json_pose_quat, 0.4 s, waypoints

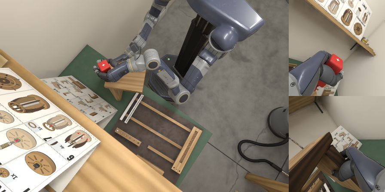R 551 -26 1067, 61 72 -32, 76 -64 1, 22, tips 15 25 125, 22 62 126, 5 62 125, -14 61 122, -28 59 109. L 617 0 1350, 49 -83 -25, -87 -50 -6, 8, tips 22 -29 122, 22 -58 122, 4 -47 122, -12 -53 121, -27 -69 109. Base. Camera 632 376 2103, -14 -20 -97, -82 57 0
{"right": {"position": [0.551, -0.026, 1.067], "rotation": [0.243, -0.735, -0.344, -0.531], "gripper": 0.022, "thumb": [0.015, 0.025, 0.125], "index": [0.022, 0.062, 0.126], "middle": [0.005, 0.062, 0.125], "ring": [-0.014, 0.061, 0.122], "little": [-0.028, 0.059, 0.109]}, "left": {"position": [0.617, 0.000, 1.350], "rotation": [0.287, 0.676, -0.411, 0.540], "gripper": 0.008, "thumb": [0.022, -0.029, 0.122], "index": [0.022, -0.058, 0.122], "middle": [0.004, -0.047, 0.122], "ring": [-0.012, -0.053, 0.121], "little": [-0.027, -0.069, 0.109]}, "base": [0.000, 0.000, 0.000]}

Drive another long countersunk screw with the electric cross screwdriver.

{"right": {"position": [0.552, -0.026, 1.067], "rotation": [0.247, -0.735, -0.343, -0.530], "gripper": 0.007, "thumb": [0.019, 0.064, 0.108], "index": [0.021, 0.046, 0.120], "middle": [0.005, 0.053, 0.122], "ring": [-0.013, 0.057, 0.121], "little": [-0.028, 0.055, 0.108]}, "left": {"position": [0.621, -0.002, 1.336], "rotation": [0.297, 0.675, -0.411, 0.535], "gripper": 0.000, "thumb": [0.018, -0.052, 0.114], "index": [0.021, -0.048, 0.119], "middle": [0.004, -0.045, 0.122], "ring": [-0.011, -0.050, 0.120]}}
